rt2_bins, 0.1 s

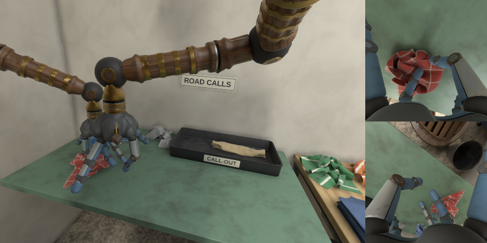R 383 107 137, 0 0 -100, 17 99 0, 30, tips 0 -24 179, 146 0 157, 0 25 179, -145 0 159. L 551 322 29, 0 0 -100, 98 -21 0, 30, tips 0 25 179, 145 0 158, 0 -25 179, -146 0 157. Base. Camera -42 -196 485, 90 22 -36, 26 -96 6

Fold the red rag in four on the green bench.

0 128 128 128 128 128 128 216 128 128 128 128 128 128 128 128 128 128 128 128 128 128 127 128 128 128 216 128 128 128 128 128 128 128 128 128 128 128 128 128 128 128
